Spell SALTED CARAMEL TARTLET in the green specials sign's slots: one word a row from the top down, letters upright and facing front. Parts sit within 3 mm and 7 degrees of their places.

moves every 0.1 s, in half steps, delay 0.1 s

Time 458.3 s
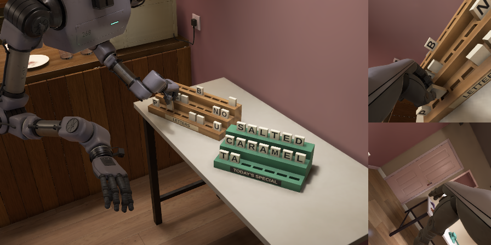C530 R446682454502579439561451438096t515488623i526605624m505606625r484606622l460602603e351654527 L473710657486593535433517428008t515466624i521443625m505443625r489460559l473462554e398632656

L539424439487548505500
L552432420484566506500
L563446403482580506500r500499499l500499499
L571464391483590504500
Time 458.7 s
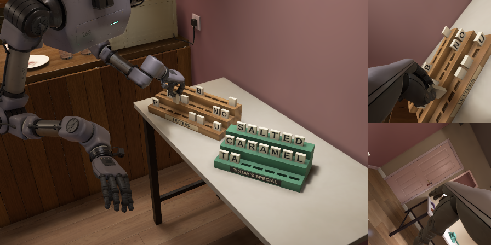C530 R445682454502579439561451438096t515488623i526605624m505606625r484606622l460602603e351654528 L484696642496596529408508461008t515466624i521443625m505443625r488459557l473461552e392628652

L573482385486596503500
L576492384489598500500
L576498384493598497500
L579500381495600496500r500499499l500499499
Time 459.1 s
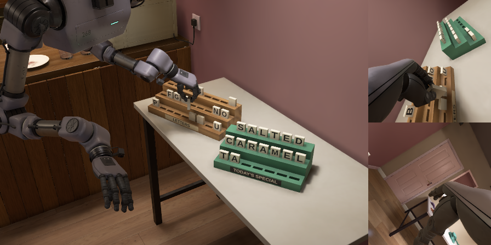C530 R445682454502579439561451438096t515488623i526605624m505606625r484606622l460602603e351654528 L499693618512597520404506527008t515466624i521443625m505443625r488458557l472461552e398635650

L576502383499598493500
L577502381502600490500
L574502384507596490500
L577500381512598488500
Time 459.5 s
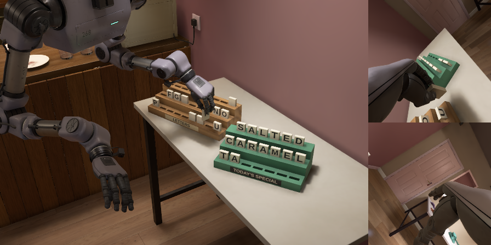C530 R445683454502579439561451438096t515488623i526605624m505606625r484606622l460602603e351654528 L515693594528596509444509582008t515466624i521443625m505443625r488457556l472460551e419649649

L576502383515596485500
L576504384519594482500
L574512388521590481500
L571526391524586480500
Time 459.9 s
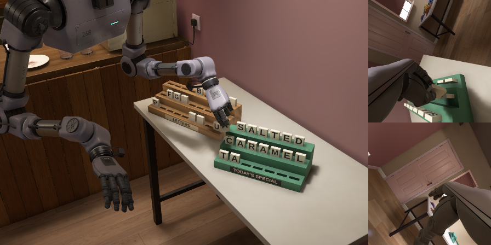C530 R445682454502579439561451438096t515488623i526605624m505606625r484606622l460602603e351654528 L531694570543590499507498600008t515466624i521443625m505443625r488457556l472460551e446659634

L562542405522574479500
L548556423519558482500
L533562449514540487500
L519562471510524491500
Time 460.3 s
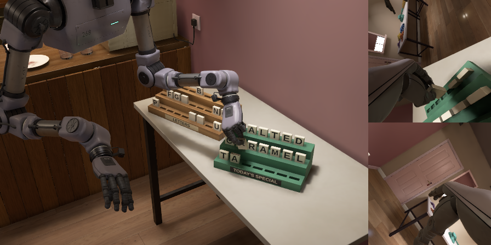C530 R446682454502579439561451438096t515488623i526605624m505606625r484606622l460602603e352654528 L542704553551585490547482586008t515466624i521443625m505443625r488457556l472460551e461660615

L507552488506512496500
L502540494
L501526498
L500514500
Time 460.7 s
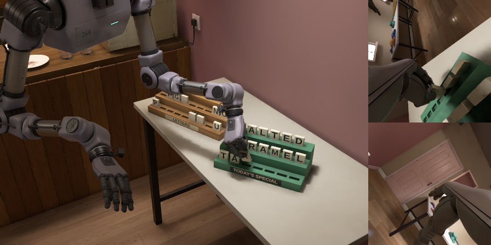C530 R446682454502579439561451438096t515488623i526605624m505606625r484606622l460602603e351654528 L543713552552585490551478583008t515466624i521443625m505443625r488457556l472460551e463659612

L500508500
hold
L500500500
hold
hold
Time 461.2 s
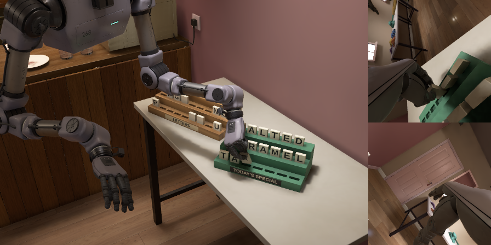C530 R445682454502579439561451438096t515488623i526605624m505606625r484606622l460602603e351654527 L543714552552585490551478583008t515466624i521443625m505443625r488457556l472460551e463659612

L500508500
L498516499499498497500
L494514498
L492508499
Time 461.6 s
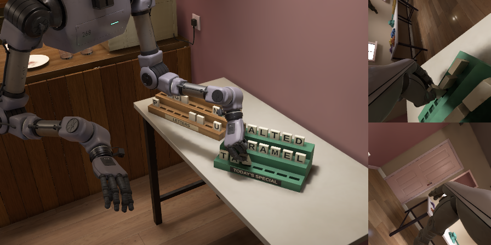C530 R445682454502579439561451438096t515488623i526605624m505606625r484606622l460602603e351654527 L543716551553584490550478584008t515466624i521443625m505443625r488457556l472460551e462659612

L496504500498500504500
L499504502497500507500
L507506503492498518500
L515508506490496528500
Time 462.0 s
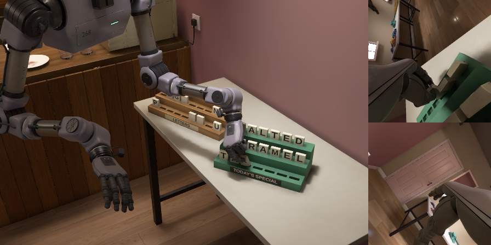C530 R445682454502579439561451438096t515488623i526605624m505606625r484606622l460602603e351654527 L542717551548587488551484585008t514466624i521443625m505443625r488457556l472460551e464659613

L522510509488496532500
L518510508491496531500
L511508505493498521500
Lm500504499
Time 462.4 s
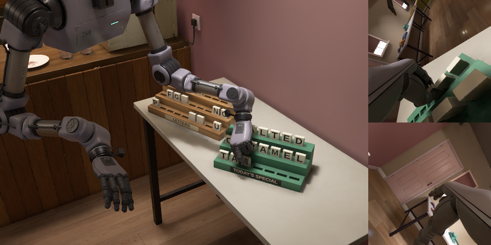C530 R446682454502579439561451438096t515488623i526605624m505606625r484606622l460602603e351654527 L545719553531594484550499587008t515466624i521443625m505443625r488457556l472460551e476657616

L500500500499500502500
hold
Lt501492498i500504499m500503499
Lt500497499i500501499m500501499
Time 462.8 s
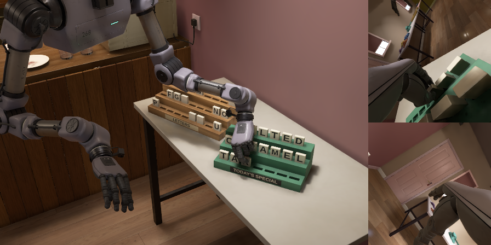C530 R446682454502579439561451438096t515488623i526605624m505606625r484606622l460602603e351654527 L545719553530594483550500587008t515466624i521443625m505443626r488457556l472460551e476657616

Lt500501500i500499500m500499500
hold
Lt500501500i500499500m500499500
Lt500501500i500499500m500499500
Lt500502500i500498500m500498500
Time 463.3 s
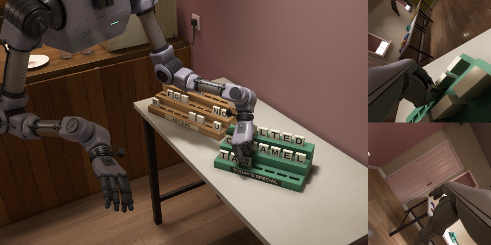C530 R446682454502579439561451438096t515488623i526605624m505606625r484606622l460602603e351654527 L545719553530594483550500587011t515468624i521441625m505441626r488457556l472460551e476657616

Lm500498500
Li500497500m500497500r500502504l500502503
Lt500499500r500503506l500501504
L500498500t500499500r500503507l500501504
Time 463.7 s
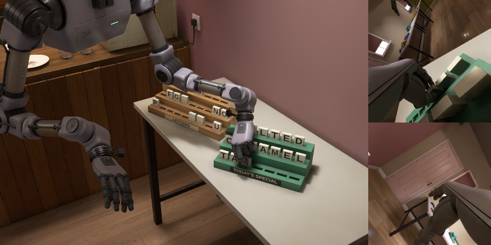C530 R446682454502579439561451438096t515488623i526605624m505606625r484606622l460602603e351654527 L545719553530594483550500587016t515469624i522439625m505438626r488459558l473461553e476657616

L499488502500496500500r500501506l500501505
L495476507499492502500
L488458519498482506500l500501503
L481446533494468508500r500500501
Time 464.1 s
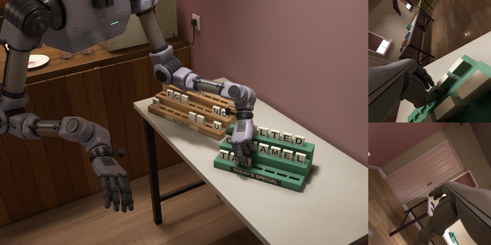C530 R446682454502579439561451438096t515488623i526605624m505606625r484606622l460602603e351654527 L545716554530594484547500588016t515468624i522438625m505437626r489460565l473462558e474658619

L474436552493450512500
L465438566491436516500
L456446577488424517500
L452458586488416517500
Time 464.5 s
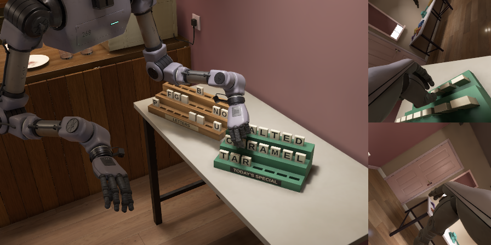C530 R446682454502579439561451438096t515488623i526605624m505606625r484606622l460602603e351654527 L539703565526596490511508599016t515468624i522438625m505437626r489460566l473462559e460658637

L448476591488410517500
L451490590491408516500
L449500589493406512500
L450500592496404509500
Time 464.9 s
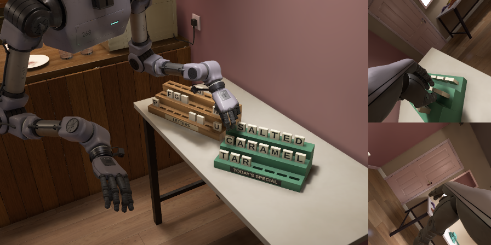C530 R446682454502579439561451438096t515488623i526605624m505606625r484606622l460602603e351654527 L529699583519598497450512585016t515468624i522438625m505437626r489460566l473462559e437654649

L447502593497406507500
L450500592499406506500
L449502594502404505500
L451502590503406503500
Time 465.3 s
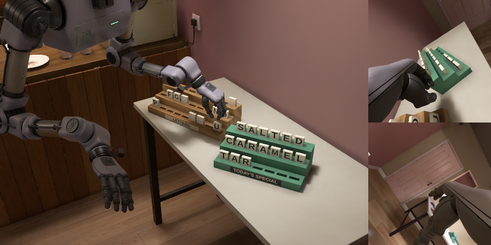C530 R445683454502579439561451438096t515488623i526605624m505606625r484606622l460602603e351654527 L518699602512599504407510536016t515468624i522438625m505437626r489460566l473462559e417648648

L450506592504406500500
L447512593507404499500
L449526589510406498500
L453540584511412496500
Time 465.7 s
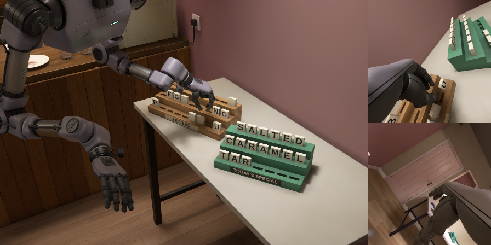C530 R445683454502579439561451438096t515488623i526605624m505606625r484606622l460602603e351654527 L507700621506599512405509471016t515468624i522438625m505437626r489460566l473462559e409645645

L460550572511424496500
L469550558509438495500
L479542539508456497500
L486534527505472498500
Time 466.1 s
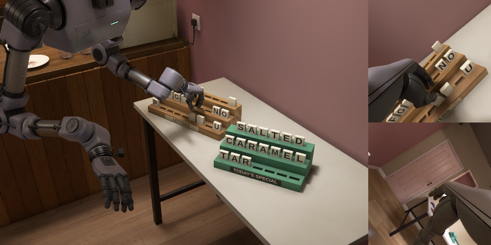C530 R446682454502579439561451438096t515488623i526605624m505606625r484606622l460602603e351654527 L500710635501598519430515430016t515468624i522438625m505437626r489460566l473462559e412647645

L492522514
L494512508502496501500
hold
hold
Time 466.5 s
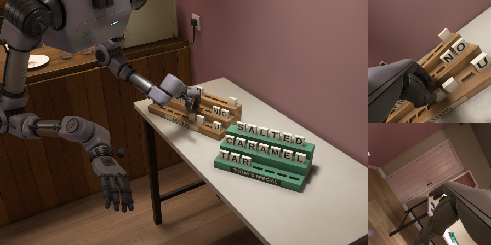C530 R445682454502579439561451438096t515488623i526605624m505606625r484606622l460602603e351654527 L498713638500598521437516424016t515468624i522438625m505437626r489460566l473462559e413647645

hold
L500512500
L499524502
L499528502
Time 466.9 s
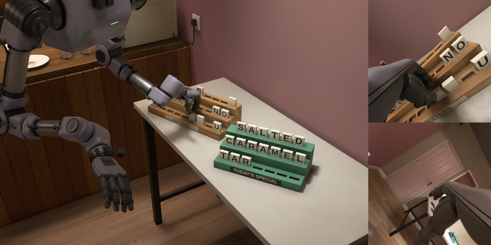C530 R445682454502579439561451438096t515488623i526605624m505606625r484606622l460602603e351654527 L498716638500598521437516424016t515468624i522438625m505437626r489460566l473462559e414648645

L500524500
L501514498
hold
hold
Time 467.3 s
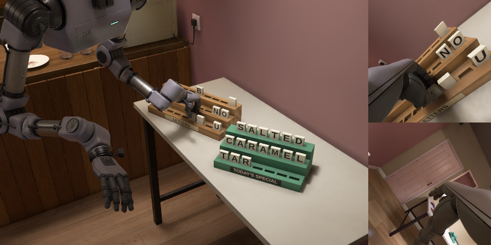C530 R445682454502579439561451438096t515488623i526605624m505606625r484606622l460602603e351654527 L498719638500598521437516424015t515468624i522438625m505438625r489460566l473462559e414648645

hold
Lt500497500i500504500m500504500
Lt500495500i500505500m500505500
Li499505500m500506500
Lt500501500i499506500m500501500
Lt501496499i500502499m500502499
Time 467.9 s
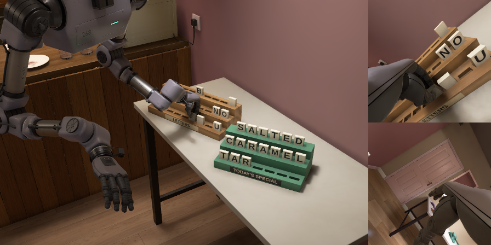C530 R446682454502579439561451438096t515488623i526605624m505606625r484606622l460602603e351654527 L498719638500598521437516424009t514466625i521442626m505442626r489460566l473462559e414648645

Lt501491497i500503498m500504497r500499498l500500498
Lt502488496i500503498r500500497
Lt501489497m500504498r500500497l500500497
L500494500i500505498m500505498r500500497
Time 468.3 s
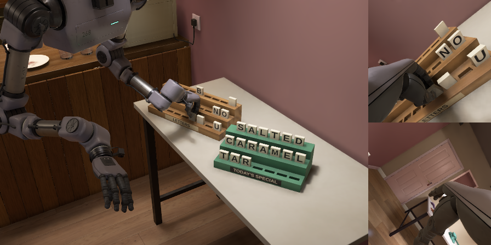C530 R445682454502579439561451438096t515488623i526605624m505606625r484606622l460602603e351654527 L498719638500598521437516424008t515465624i521442625m505442625r489460563l473462557e414648645

L500482500r500500497l500500498
L500464500r500500497l500500498
L501446498500502500500
L507434490499510502500r500499497l500499498
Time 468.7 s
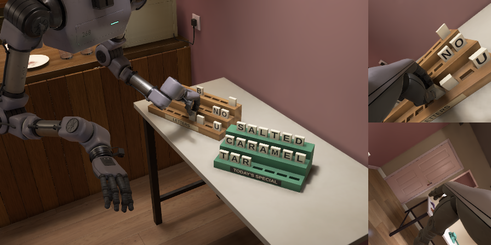C530 R445682454502579439561451438096t515488623i526605624m505606625r484606622l460602603e351654527 L498714638500598521437516424008t515465624i521442625m505442625r489460560l473462554e412647645

L514426478499522502500
L524424458497538503500
L533432442497554503500r500499499l500499498
L542448427498568504500
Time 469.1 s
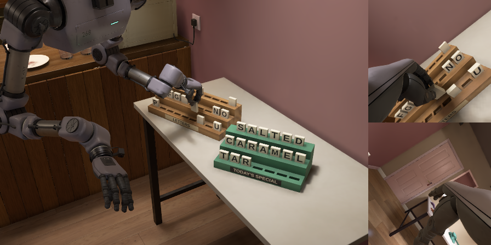C530 R445682454502579439561451438096t515488623i526605624m505606625r484606622l460602603e351654527 L502699632502598519423514438008t515465624i521442625m505442625r488459557l473461553e409645643

L551466415500582504500
L557482407500590504500r500499499l500499499
L560492401501596503500
L558498399502596501500
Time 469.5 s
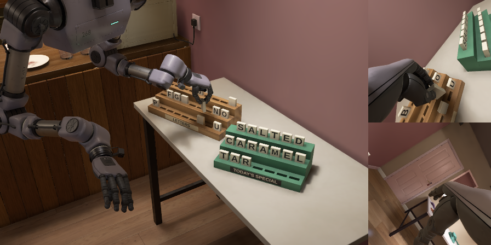C530 R445682454502579439561451438096t515488623i526605624m505606625r484606622l460602603e351654528 L512693614509598517401510491008t515465624i521442625m505442625r488458556l472460551e411648639

L562502396504598502500
L562502396506598501500
L561500398509598499500
L558502399512598498500
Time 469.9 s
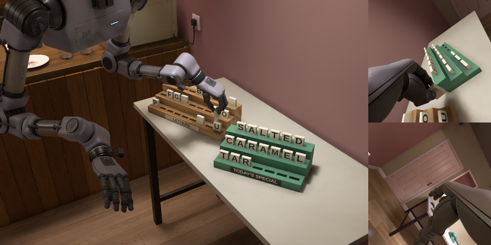C530 R446682454502579439561451438096t515488623i526605624m505606625r484606622l460602603e351654528 L525692593518598512418508556008t515465624i521442625m505442625r488457556l472460550e428655638

L562502396514598497500
L563500399516596498500
L563502394519598497500
L561510398519596495500
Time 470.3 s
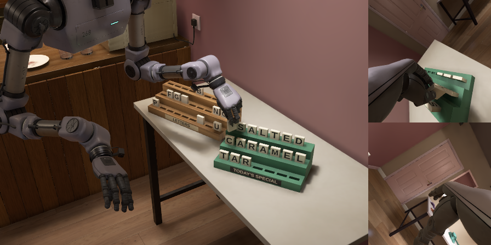C530 R445682454502579439561451438096t515488623i526605624m505606625r484606622l460602603e351654528 L537693572527596508473500596008t515465624i521442625m505442625r488457556l472460550e454660628

L560524401522590494500
L552540414522580494500
L543556425518570494500
L529562447513550495500
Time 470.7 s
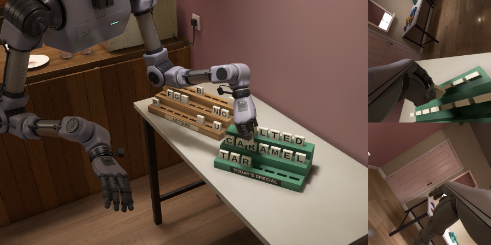C530 R446682454502579439561450438096t515488623i526605624m505606625r484606622l460602603e352654528 L549699553535594503532485594008t515465624i521442625m505442625r488457556l472460550e475656608

L519562467510534498500
L510552482505518498500
L505538493
L501526498501502498500
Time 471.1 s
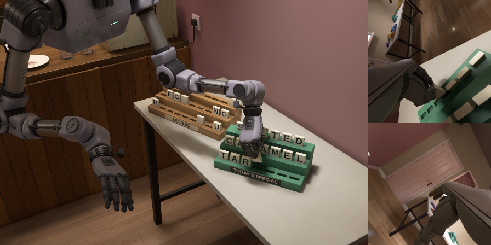C530 R446682454502579439561451438096t515488623i526605624m505606625r484606622l460602603e351654528 L553710546537593501551479584008t515465624i521442625m505442625r488457556l472460550e480653601

L501516498
L501508498
hold
hold
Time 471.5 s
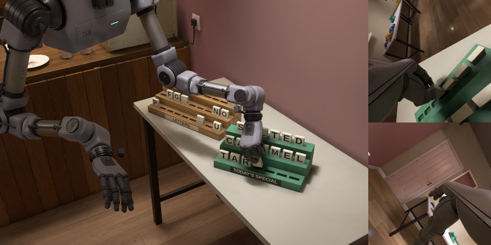C530 R446682454502579439561451438096t515488623i526605624m505606625r484606622l460602603e351654527 L553713546538593501551478583008t515465624i521442625m505442625r488457556l472460550e480653600

hold
L499508502502500496500
L499516502501500492500
L494514499
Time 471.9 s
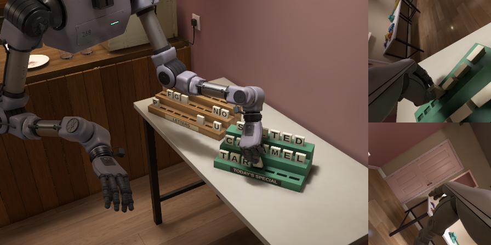C530 R446682454502579439561451438096t515488623i526605624m505606625r484606622l460602603e351654527 L553715546540592502551477583008t515465624i521442625m505442625r488457556l472460550e479653600

L492508499
L496502500499498502500
L499504502497498507500
L508506506493498517500
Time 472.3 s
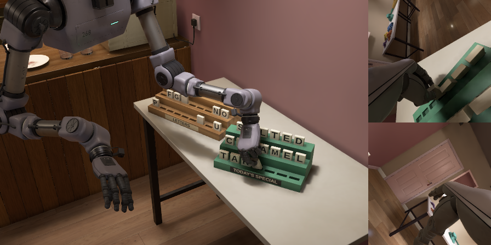C530 R445682454502579439561451438096t515488623i526605624m505606625r484606622l460602603e351654527 L552716546539592501550478584008t515465624i521442625m505442625r488457556l472460550e478654601

L518510508488496528500
L524510510488496534500
L521510507491496531500
L514506504496498520500
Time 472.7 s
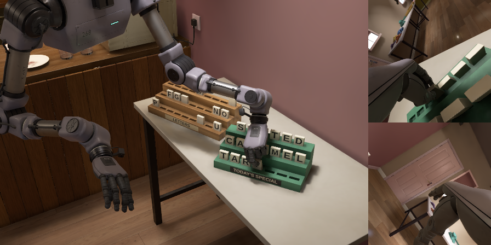C530 R446682454502579439561451438096t515488623i526605624m505606625r484606622l460602603e351654527 L555718547520598495551494586008t515465624i521442625m505442625r488457556l472460550e491648602

hold
L499500502499500502500
hold
hold
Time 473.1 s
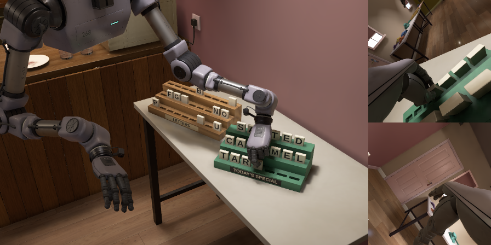C530 R445682454502579439561451438096t515488623i526605624m505606625r484606622l460602603e351654527 L556719548516599494551497586008t515465624i521442625m505442625r488457556l472460550e494647602

Lt501492498i500504499m500503499
L501500498t500497500i500501500m500501500
Lt500501500i500499500m500499500
hold
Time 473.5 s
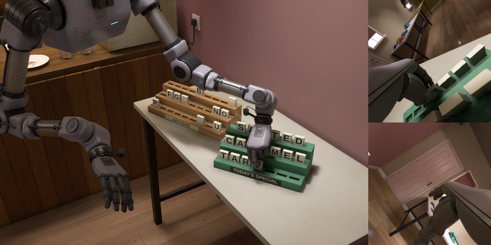C530 R446682454502579439561451438096t515488623i526605624m505606625r484606622l460602603e351654527 L556719547516599494551497586010t515466625i521441625m505441626r488457556l472460550e494647601

Li500499500
Lt500501500i500499500m500499500
Lt500502500i500498500m500498500
Lm500498500
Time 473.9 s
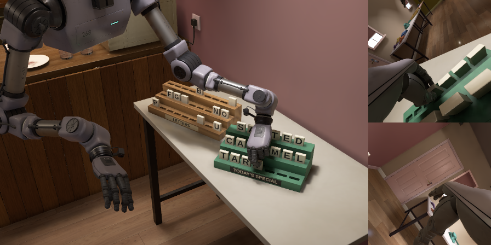C530 R446682454502579439561451438096t515488623i526605624m505606625r484606622l460602603e351654527 L556719547516599494551497586012t515467625i522440625m505440625r488457556l472460550e494647601

Lm500498500r500501503l500501503
Li500499500r500501505l500501504
L500498500m500499500r500501505l500501505
L498488504500498500500i500499500r500501506l500501505
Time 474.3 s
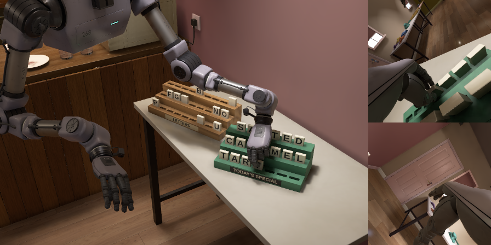C530 R445682454502579439561451438096t515488623i526605624m505606625r484606622l460602603e351654527 L556718547516599494551497586015t514468625i522438625m505438625r488458560l473461555e494647601

L496476509500494500500r500501505l500501504
L489458521499484502500r500501504l500501503
L481444533500474504500
L469436552499462506500
